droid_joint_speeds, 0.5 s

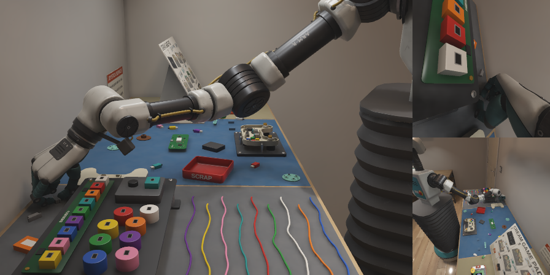R joints 28 42 59 25 -51 -13, 505 -654 -2, -6 -34 -94, 99 -17 -1, 1, tips 18 36 106, 19 59 107, 7 44 74, -10 40 66, -22 39 60. Torso joints 337. Base. Camera 956 -13 372, -81 -50 -31, -52 85 0

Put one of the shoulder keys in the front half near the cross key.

[0.00, 0.00, 0.00, 0.00, 0.00, 0.00, 0.99, 0.000, -0.003, -0.002, -0.001, -0.004, 0.000, 0.000, 0.002, -0.005, 0.000, 0.001, -0.005, 0.002, 0.000, -0.007, 0.000, 0.000, 0.000, 0.000]
